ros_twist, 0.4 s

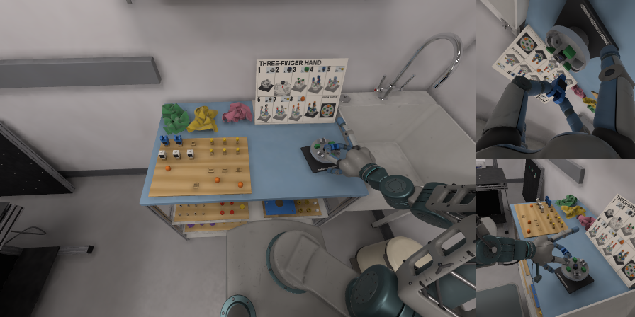R 423 -215 161, 89 18 -43, -20 98 0, 25, tips 0 -23 156, 107 0 151, 0 21 156, -107 0 151. Base. Head -2 57. Camera 9 161 731, 55 -2 -83, -3 -100 0

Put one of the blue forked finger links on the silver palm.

twist: {linear: {x: 0.022, y: -0.059, z: -0.064}, angular: {x: -0.01, y: -0.02, z: -0.01}}
gripper: {position: 0.010}
thumb: {thumb_x: 0.000, thumb_y: 0.000, thumb_z: 0.000}
index: {index_x: 0.000, index_y: 0.000, index_z: 0.000}
middle: {middle_x: 0.000, middle_y: 0.000, middle_z: 0.000}
ring: {ring_x: 0.000, ring_y: 0.000, ring_z: 0.000}
cmd_vel: {linear: {x: 0.000, y: 0.000}, angular: {z: 0.000}}
head: {pan: 0.00, tilt: 0.00}
